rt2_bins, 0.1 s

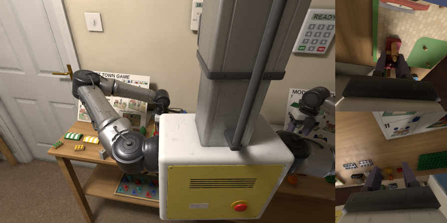R 273 -468 148, 0 0 -100, -19 -98 0, 51. L 390 146 70, 0 0 -100, -98 18 0, 26. Base. Camera -351 141 676, 83 -3 -56, -2 -100 1

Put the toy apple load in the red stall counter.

0 128 128 128 128 128 128 115 128 128 125 128 128 128 208 128 128 128
